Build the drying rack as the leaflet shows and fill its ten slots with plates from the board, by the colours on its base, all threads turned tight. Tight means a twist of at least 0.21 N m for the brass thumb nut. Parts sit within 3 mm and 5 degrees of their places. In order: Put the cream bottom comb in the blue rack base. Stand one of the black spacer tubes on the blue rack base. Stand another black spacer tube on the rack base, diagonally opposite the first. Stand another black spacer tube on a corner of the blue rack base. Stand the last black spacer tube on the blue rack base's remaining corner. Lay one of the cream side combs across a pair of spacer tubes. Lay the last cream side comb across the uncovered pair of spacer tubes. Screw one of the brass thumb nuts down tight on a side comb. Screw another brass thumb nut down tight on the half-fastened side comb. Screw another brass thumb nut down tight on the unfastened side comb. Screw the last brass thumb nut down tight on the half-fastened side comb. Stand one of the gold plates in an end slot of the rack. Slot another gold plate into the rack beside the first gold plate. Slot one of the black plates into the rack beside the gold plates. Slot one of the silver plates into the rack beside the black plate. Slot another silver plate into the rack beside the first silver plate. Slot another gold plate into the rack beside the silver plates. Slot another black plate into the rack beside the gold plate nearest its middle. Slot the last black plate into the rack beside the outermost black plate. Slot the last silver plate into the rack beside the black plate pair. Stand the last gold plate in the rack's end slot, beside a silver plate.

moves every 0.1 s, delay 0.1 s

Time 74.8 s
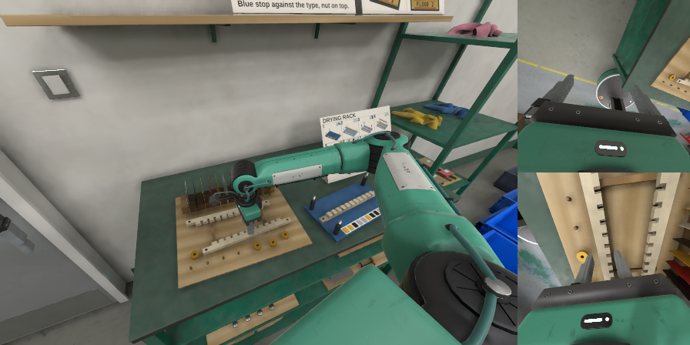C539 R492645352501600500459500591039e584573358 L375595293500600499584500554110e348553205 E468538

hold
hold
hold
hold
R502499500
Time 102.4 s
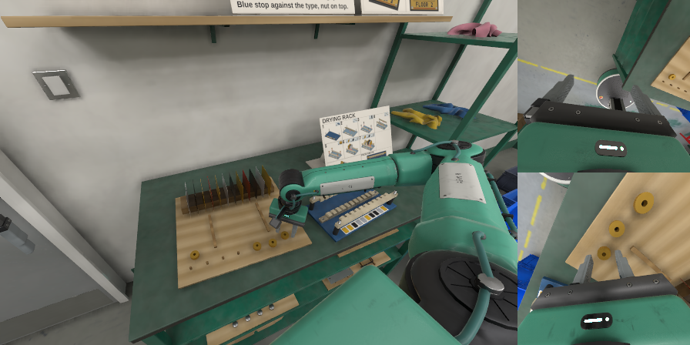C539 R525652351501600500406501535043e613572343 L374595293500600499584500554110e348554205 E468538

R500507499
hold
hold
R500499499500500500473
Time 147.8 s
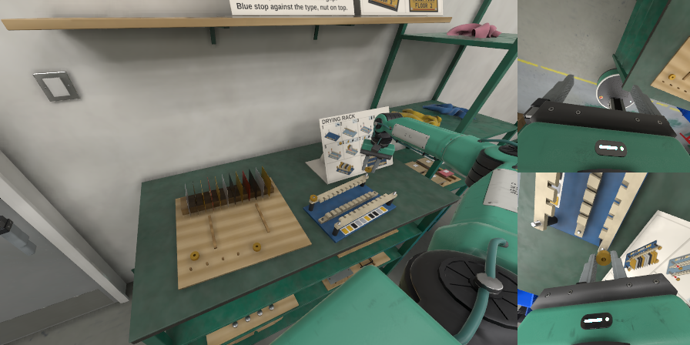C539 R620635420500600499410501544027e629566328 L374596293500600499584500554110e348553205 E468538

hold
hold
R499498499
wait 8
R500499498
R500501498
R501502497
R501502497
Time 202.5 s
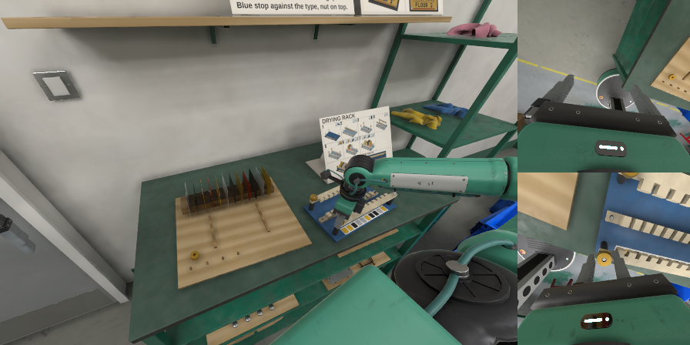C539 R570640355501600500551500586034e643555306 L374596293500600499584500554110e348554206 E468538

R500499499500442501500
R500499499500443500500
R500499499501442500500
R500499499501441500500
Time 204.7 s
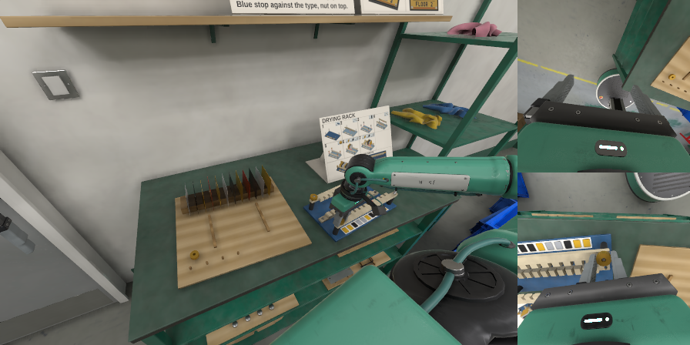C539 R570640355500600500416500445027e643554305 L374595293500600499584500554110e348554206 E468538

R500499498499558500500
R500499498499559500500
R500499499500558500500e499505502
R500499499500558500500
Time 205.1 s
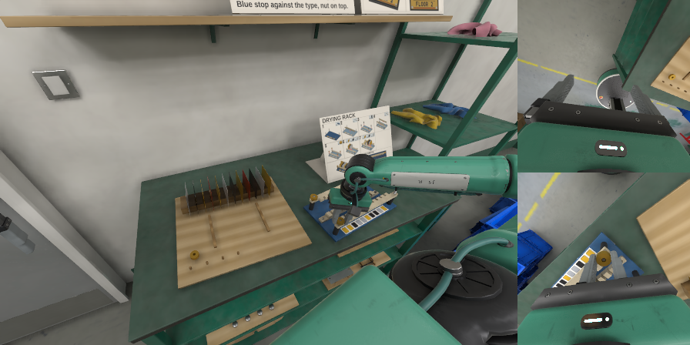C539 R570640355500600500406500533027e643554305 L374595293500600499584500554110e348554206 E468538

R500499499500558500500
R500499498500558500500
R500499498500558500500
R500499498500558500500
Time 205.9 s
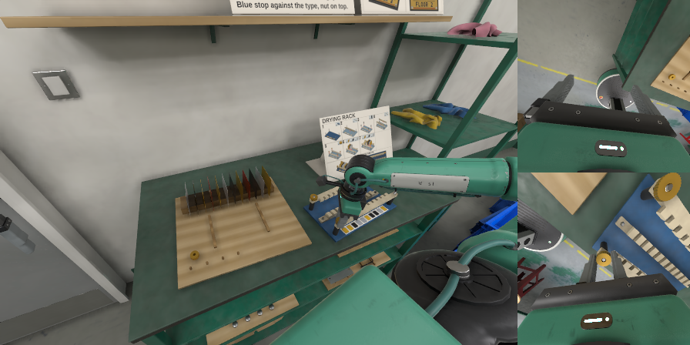C539 R570640355500600500542500591027e643555305 L374595293500600499584500554110e348554206 E468538

R500499498499558500500
R500499498500558500500
R500499498500558500500e500504501
R500499498500558500500
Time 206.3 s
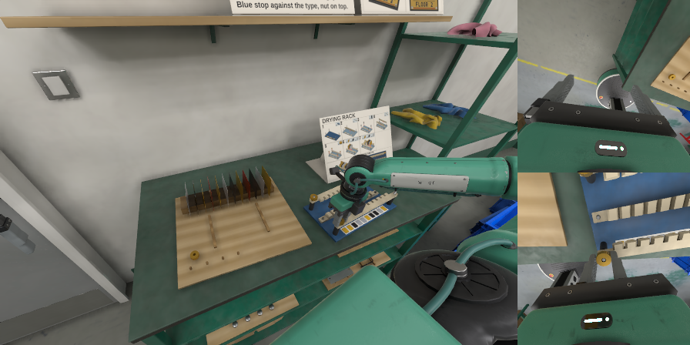C539 R570640355500600500595500530027e643555305 L374596293500600499584500554110e348554206 E468538

R500499498500558500500
R500499498500558500500
R500499498500558500500
R500499498500558500500
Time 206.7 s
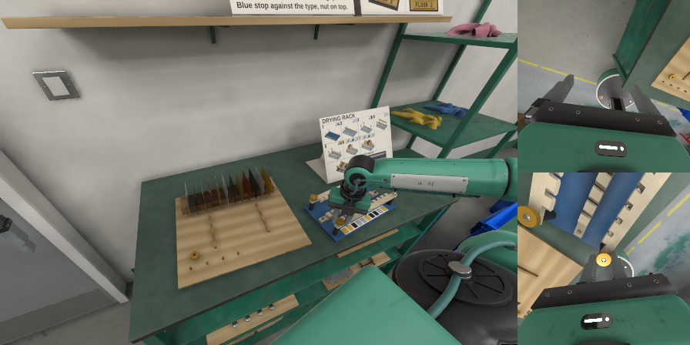C539 R570640355500600500587500450027e643555305 L374596293500600499584500554110e348554206 E468538

R500499498500558501500e500503500
R500499498500558501500
R499499498500558500500
R499499498499554500510
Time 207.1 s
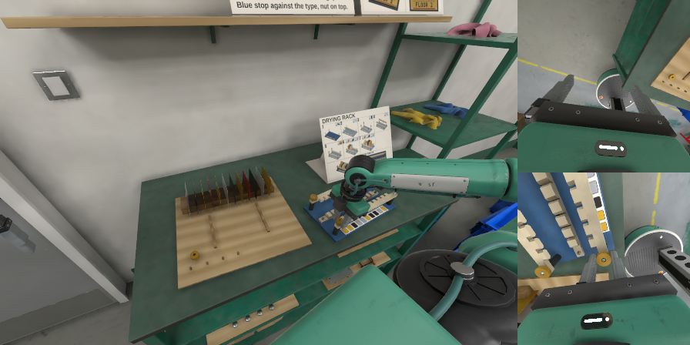C539 R570640355500600500521500402027e643556305 L374596293500600499584500554110e348554206 E468538

R499499498500535500507
R500499498500514500500
R500499499
R500499499500496500500
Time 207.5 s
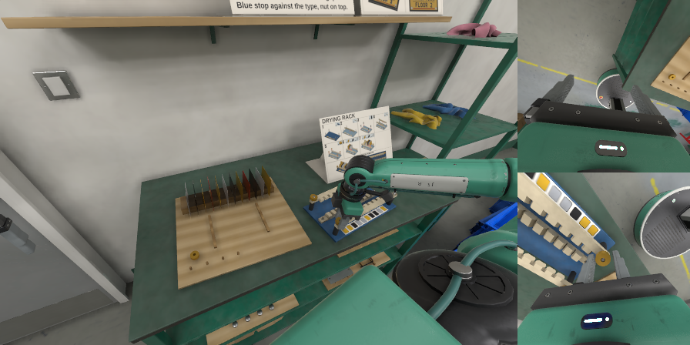C539 R570640355500600500490500400034e643555305 L374596293500600499584500554110e348554206 E468538

R500499499500477500500
R500499499500456500500e500503501
R500499499500444501500
R500499500500442501500
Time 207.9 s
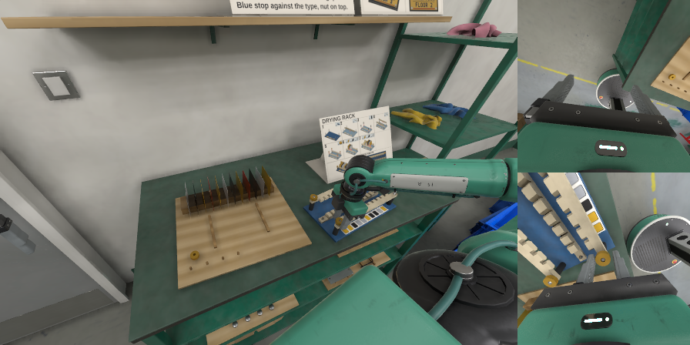C539 R570640355500600500541500409034e644556305 L374596293500600499584500554110e348554206 E468538

R500499499500442500500
R500499499501442500500
R500499499501442500500
R500499499501442500500e501503500
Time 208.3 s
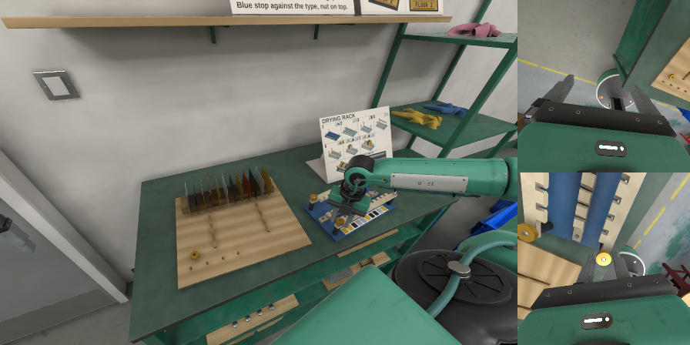C539 R570640355500600500595500469034e643555305 L374596293500600499584500554110e348554206 E468538

R500499499500442500500
R500499499500442500500
R500500499500442500500
R500499499501442500500
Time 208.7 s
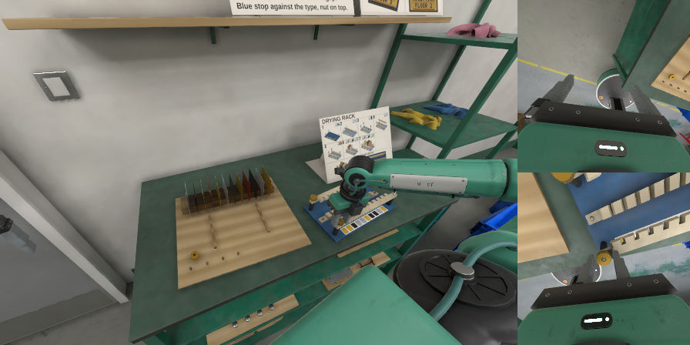C539 R570641355500600500587500549034e643556306 L374596293500600499584500554110e348554206 E468538

R500499499500442500500
R500499499500442500500
R500499499500442500500e501502500
R500499499500443501500
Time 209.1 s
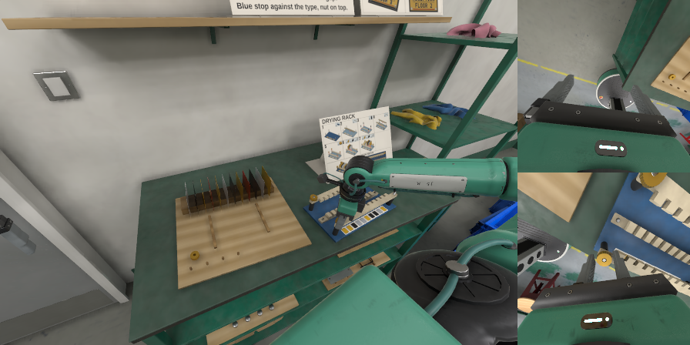C539 R570641355500600500532500595034e643555306 L374596293500600499584500554110e348554206 E468538

R500498499500442500500
R501499499500442500500
R500499499500442500500
R500499499500442500500
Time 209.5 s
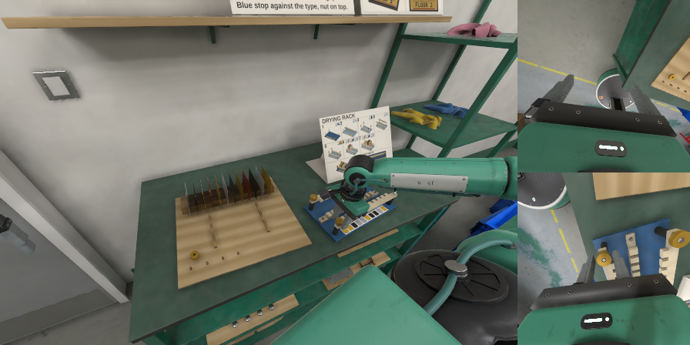C539 R570640355500600499443501582034e643554306 L374596293500600499584500554110e348554206 E468538

R500499499501442500500e501502500
R500499499501442500500
R500499499500442500500
R500500498500442500500
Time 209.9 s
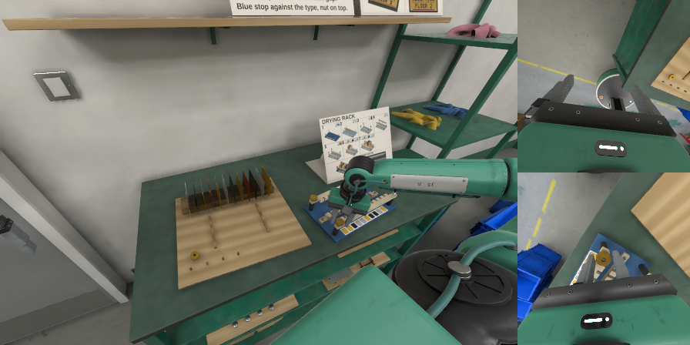C539 R570641355500600500401500513034e643555306 L374596293500600499584500554110e348554206 E468538

R500499499500442500500
R500498499500446500500
R500499499500465500500
hold
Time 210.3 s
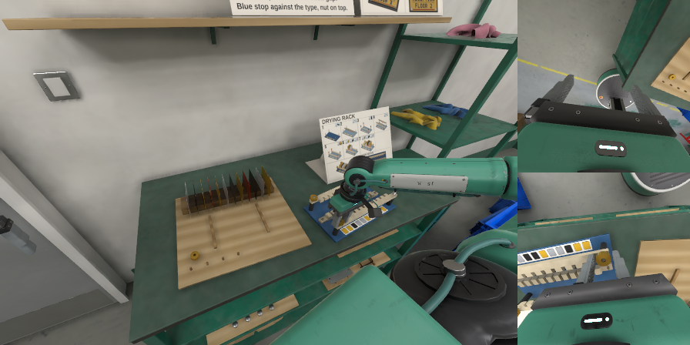C539 R570641355500600500416500445034e643554306 L374596293500600499584500554110e348554206 E468538

hold
R500499499500500500481
hold
hold
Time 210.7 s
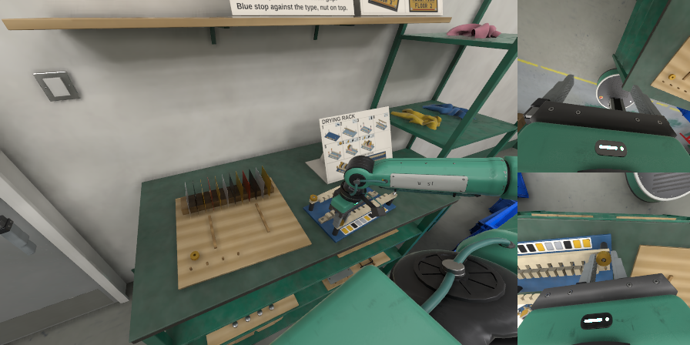C539 R570641355500600500418500443027e643554306 L374596293500600499584500554110e348554206 E468538

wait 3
R500499498500523500500e500505500
R500499498500546500500
R500499499500557500500
R500499499500558500500
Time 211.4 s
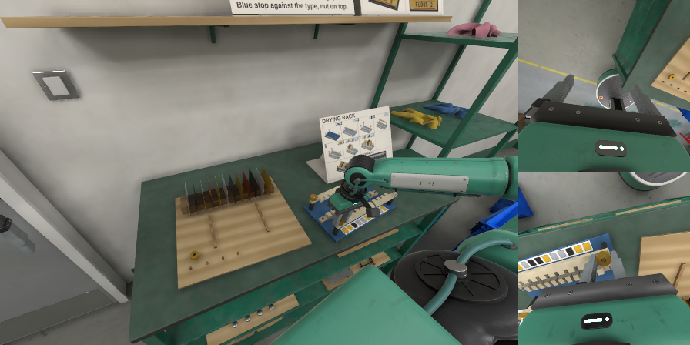C539 R570640355500600500402500482027e643554305 L374596293500600499584500554110e348554206 E468538

R500499499500558500500
R500499499500558500500
R500499499500558500500
R500499498500558500500e501504500
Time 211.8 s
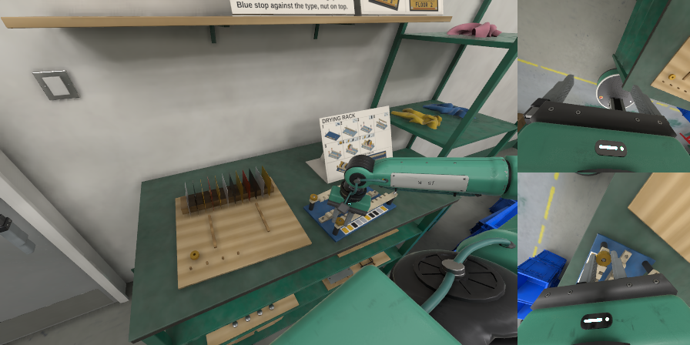C539 R570640355500600500420500560027e643554306 L374596293500600499584500554110e348554206 E468538

R500499498500558500500
R500499498500558500500
R500499498500558500500
R500499498500558500500
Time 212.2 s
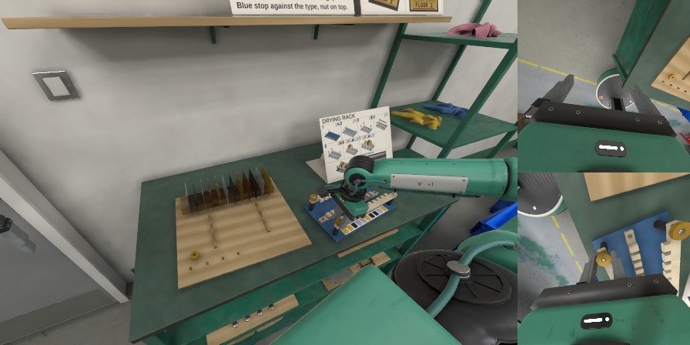C539 R570641355500600500491500600027e643555306 L374596293500600499584500554110e348554206 E468538

R500499498500558500500
R500499498500558500500e500504501
R500499498500558501500
R500499498500558501500
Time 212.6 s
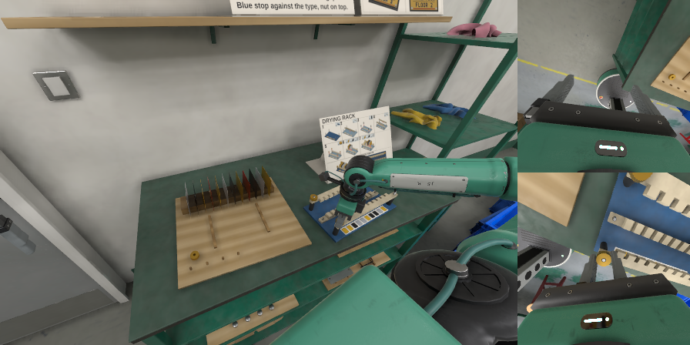C539 R570641355500600500560500580027e643555305 L374596293500600499584500554110e348554205 E468538

R500499498499558500500
R500499498499558500500
R500499498499558500500
R500499498500558500500e501504500
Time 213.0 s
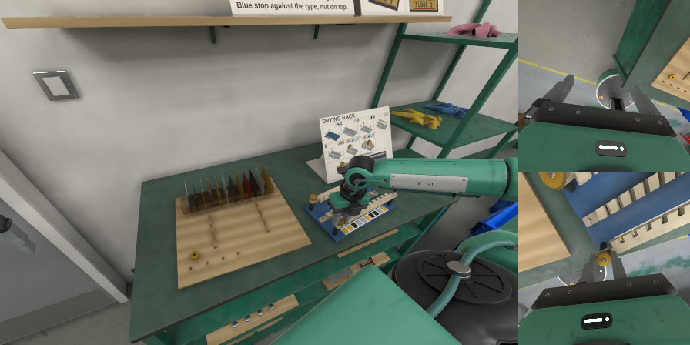C539 R570641355500600500600500499027e643555305 L374596293500600499584500554110e348554205 E468538

R500499498500558500500
R500499498500558500500
R500499498499558500500
R500499498499558500500
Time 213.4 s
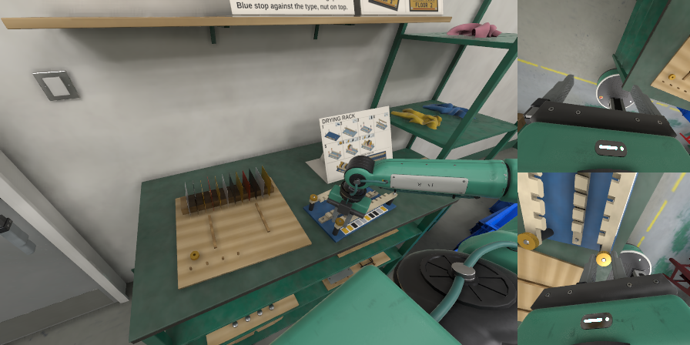C539 R570641355500600500567500425027e643556305 L374596293500600499584500554110e348554206 E468538

R500499498500558500500
R500499498500554500510
R500499498500535500507
hold
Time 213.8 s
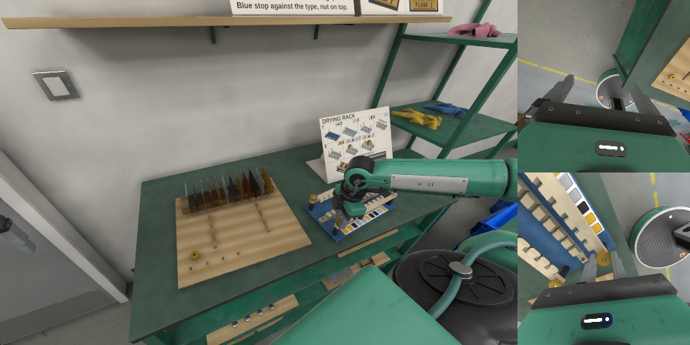C539 R570641355500600500495500400036e643555305 L374596293500600499584500554110e348554206 E468538

R500499499500502500500
R500499500500496500500
R500499500500477500500e500504501
R500499499500456500500
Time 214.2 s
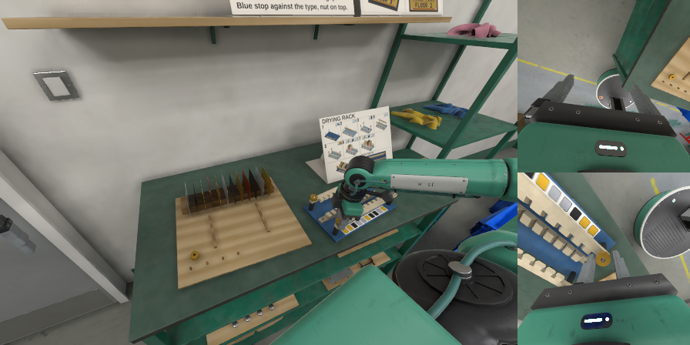C539 R570641355500600500495500400034e643556305 L374596293500600499584500554110e348554206 E468538

R500499499500445500500
R500499499500442500500
R500499499500442500500
R500499499500442500500
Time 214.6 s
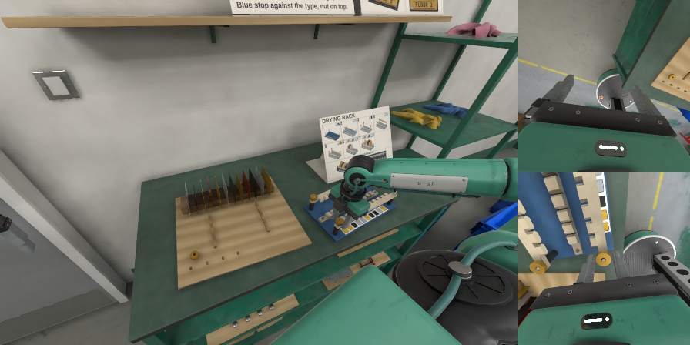C539 R570640355500600500567499426034e643555306 L374596293500600499584500554110e348554206 E468538

R500499499501442500500e501502500
R500499499501442501500
R500499499500442501500
R500500498500442500500
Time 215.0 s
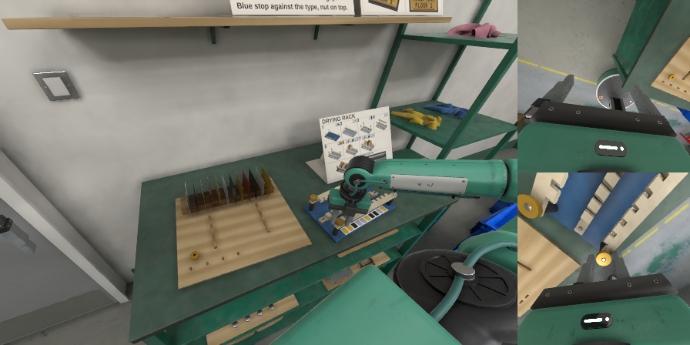C539 R570641355500600500599500490034e643556305 L374596293500600499584500554110e348554206 E468538

R500499499501442500500
R500499499501443500500
R500499499500442500500e500503501
R500499499500442500500
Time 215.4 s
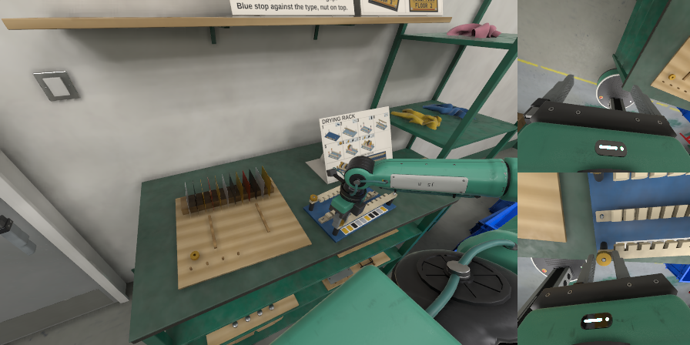C539 R570641355500600500568500574034e643555306 L374596293500600499584500554110e348554206 E468538

R500498499500443500500
R500499499500442500500
R500499499500442500500
R500499499501442500500
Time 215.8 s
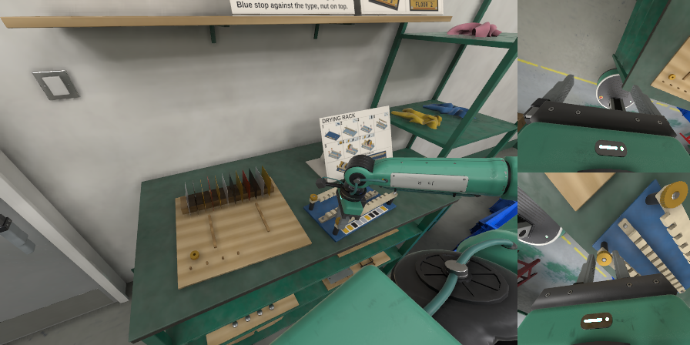C539 R570640355500600500491500600034e643554306 L374595293500600499584500554110e348554206 E468538

R500499499501442500500e501501500
R500499499500442500500
R500499499500442500500
R500500499500443500500
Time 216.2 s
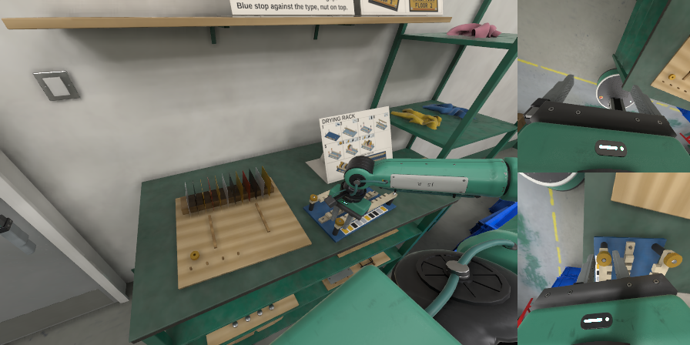C539 R570641355500600500420500560034e643555306 L374596293500600499584500554110e348554206 E468538

R500499499500442500500
R500499499500442500500e500503501
R500499499500442500500
R500499499500446500500
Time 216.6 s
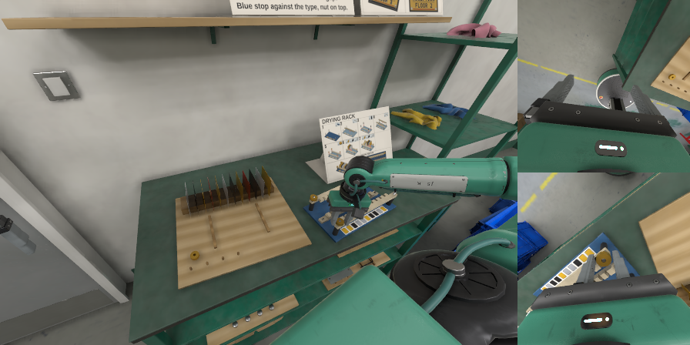C539 R570641355500600500400500492034e643555306 L374596293500600499584500554110e348554206 E468538

R500499499500465500500
R500499499500486500500
hold
R500499499500500500481
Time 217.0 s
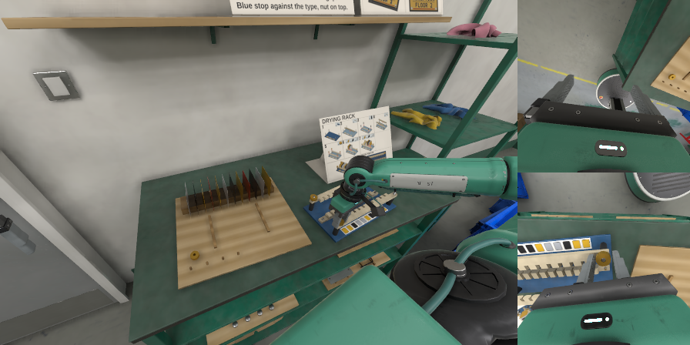C539 R570641355500600499418500443034e643554306 L374596293500600499584500554110e348554206 E468538

hold
hold
hold
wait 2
R500499498500523500500
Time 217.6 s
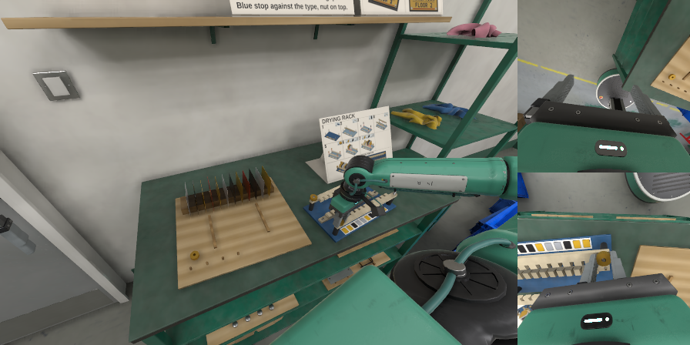C539 R570641355500600499418500443025e643554306 L374596293500600499584500554110e348554206 E468538

R500499498500547500500
R500499498500558500500
R500499499500558500500e501504500
R500499499500558500500
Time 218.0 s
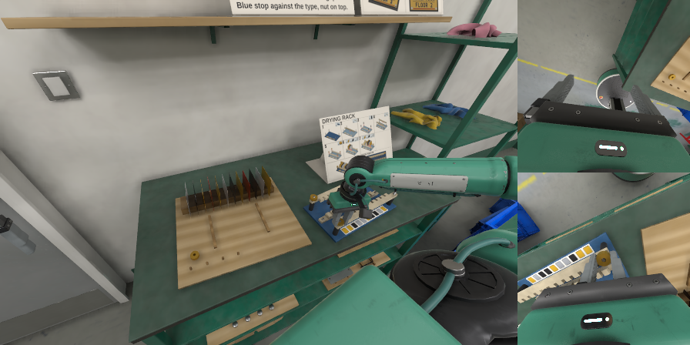C539 R570641355500600500400500503025e643555306 L374596293500600499584500554110e348554206 E468538

R500499499500558500500
R500499498500558500500
R500499498500558500500
R500499498500558500500
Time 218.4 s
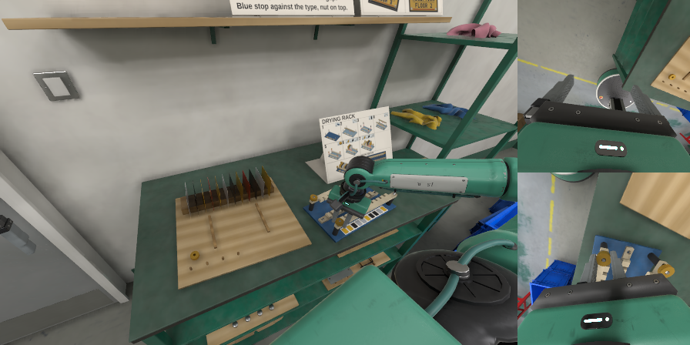C539 R570641355500600500427500568025e643555306 L374596293500600499584500554110e348554206 E468538

R500499498499558500500
R500499498499558500500e500505501
R500499498499558500500
R500499498499558500500
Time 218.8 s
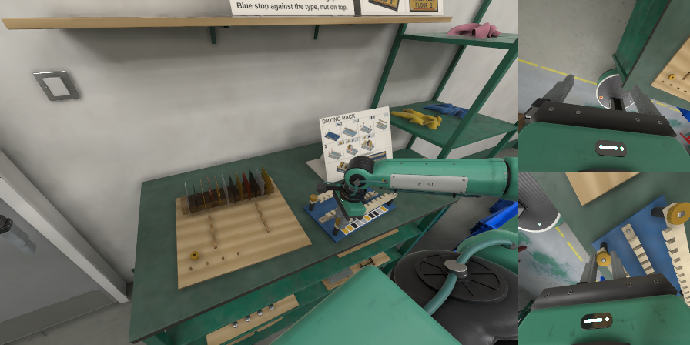C539 R570641355500600500512500599025e643555305 L374596293500600499584500554110e348554206 E468538

R500499498499558500500
R500499498499558500500
R500499498499558500500
R500499498499559500500
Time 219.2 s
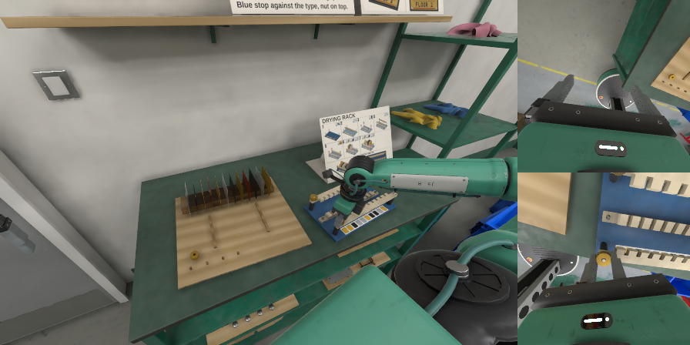C539 R570641355500600500575500567025e643555306 L374596293500600499584500554110e348554206 E468538

R500499498500558500500e500504501
R500499498500558500500
R500499498500558501500
R500499498500558501500
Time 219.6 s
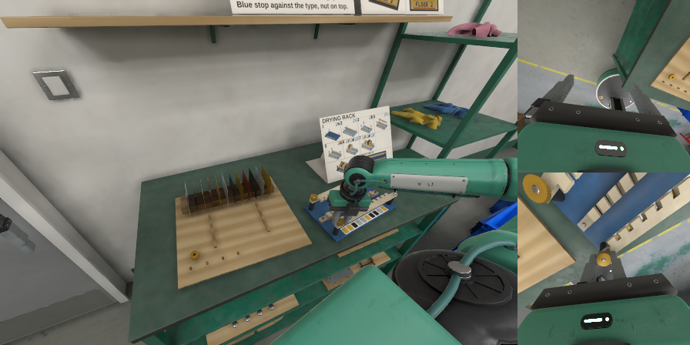C539 R570641355500600500598500479025e643555305 L374596293500600499584500554110e348554205 E468538

R500499498500558500500
R500499498500558500500
R499499498500558500500e501503501
R499499498500558501500
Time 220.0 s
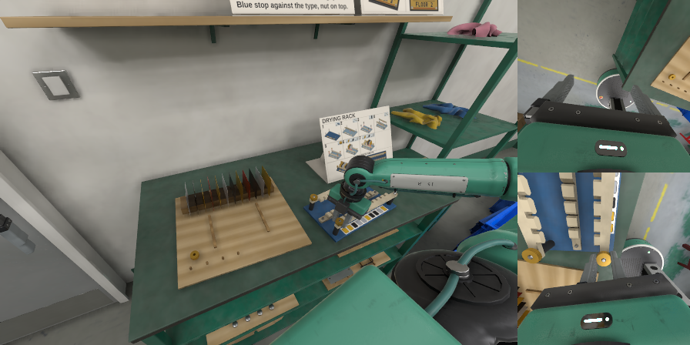C539 R570641355500600500550500414025e643555305 L374596293500600499584500554110e348554206 E468538

R499499498500555501510
R500499498500535500509
R500499498500513500500
hold
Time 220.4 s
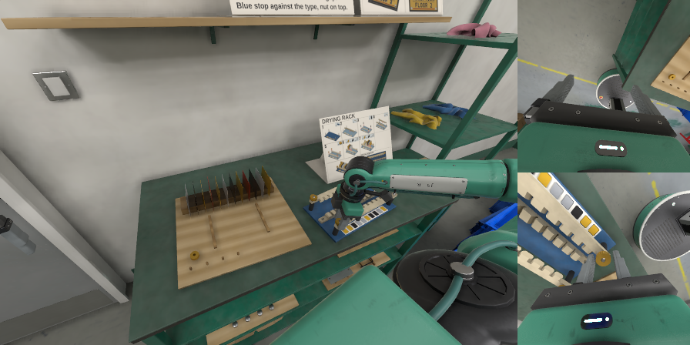C539 R570641355501600500490500400034e643556306 L374596293500600499584500554110e348554206 E468538

R500499499500496500500
R500499499500477500500
R500499499500456500500
R500499500500444500500e499503502
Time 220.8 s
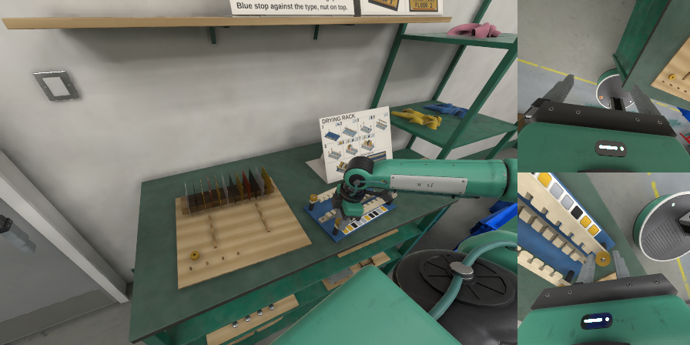C539 R570641355500600500511500401034e643555306 L374596293500600499584500554110e348554206 E468538

R500499500500442500500
R500499499500442500500
R500499499500442500500
R500499499500442501500
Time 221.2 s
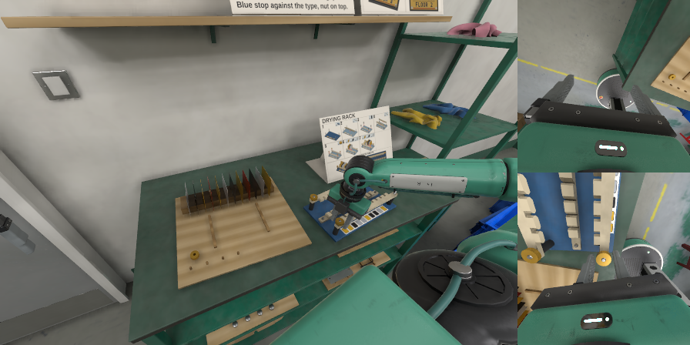C539 R570641355500600500574499433034e643555306 L374596293500600499584500554110e348554206 E468538

R500499499500442501500e501501500
R500499499501442500500
R500499499501442500500
R500500498500442500500
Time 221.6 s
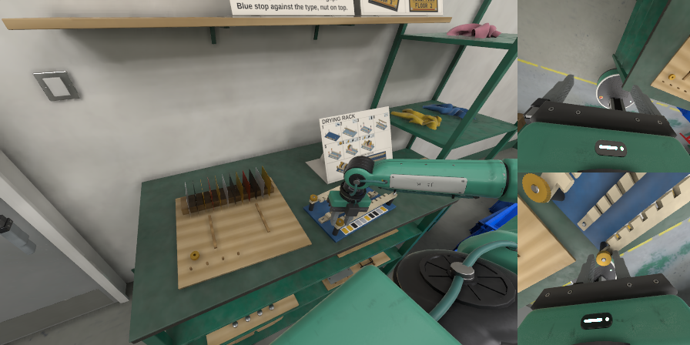C539 R570641355500600500600500510034e643556306 L374596293500600499584500554110e348554206 E468538

R500499499500446500500
R500498499500465500500
R500499499
R500499499
